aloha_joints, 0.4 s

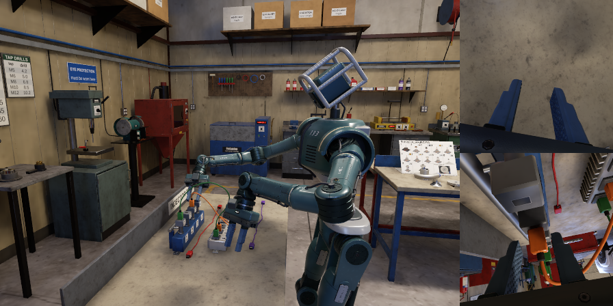R joints 63 22 -57 51 -78 67 -69, 625 -75 153, 11 74 -66, -99 15 0, 35. L joints 58 67 -70 120 -127 91 -80, 426 344 153, 25 28 -93, 75 -66 0, 35. Torso joints 494. Base. Camera 401 1220 628, 4 -98 -20, -100 -4 0
[1.017, 1.169, -1.221, 2.094, -2.212, 1.596, -1.391, 0.32, 1.093, 0.377, -1.000, 0.889, -1.367, 1.169, -1.202, 0.32, 0.494, 0.000, 0.000, 0.000]

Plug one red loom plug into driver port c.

[1.017, 1.169, -1.221, 2.094, -2.212, 1.596, -1.391, 0.32, 1.207, 0.553, -1.152, 1.094, -1.533, 1.346, -1.011, 0.32, 0.494, 0.000, 0.000, 0.000]
